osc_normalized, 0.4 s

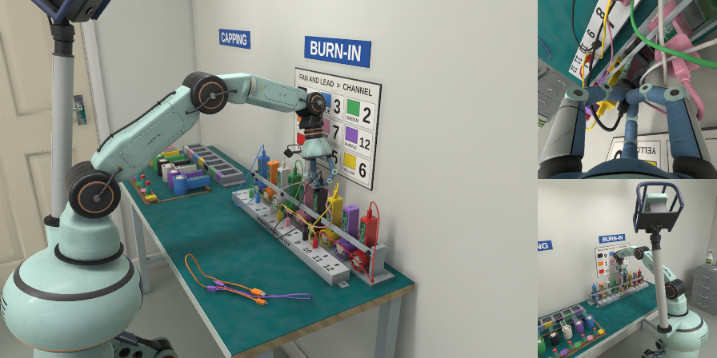R 608 -76 173, -3 -32 -95, 97 21 -10, 4, tips 0 -12 134, 7 2 129, -4 11 133. Base. Camera -134 -1077 683, 45 81 -37, 87 -49 -1

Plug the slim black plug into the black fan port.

[0.000, -0.001, 0.024, 0.000, 0.000, 0.000, 1.00, 0.000, 0.000, 0.000, 0.000, 0.000, 0.000, 0.000, 0.000, 0.000, 0.000, 0.000, 0.000]
